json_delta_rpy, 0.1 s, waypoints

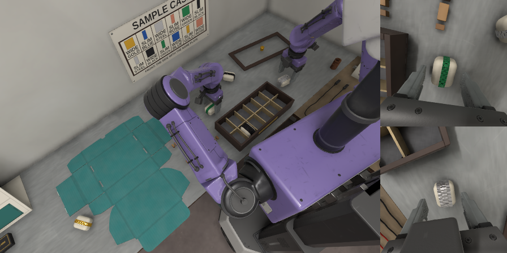R 433 -326 66, 0 0 -100, 100 2 0, 66. L 486 59 45, 0 0 -100, 97 23 0, 66. Base. Camera -12 357 846, 48 -17 -86, -48 -87 -10

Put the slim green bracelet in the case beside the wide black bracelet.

{"right": {"position": {"x": -0.2, "y": -0.7, "z": 1.0}, "rotation": {"roll": -0.1, "pitch": 0.0, "yaw": -0.6}}, "left": {"position": {"x": -0.3, "y": 0.3, "z": -1.5}, "rotation": {"roll": -0.1, "pitch": 0.0, "yaw": -0.6}}}
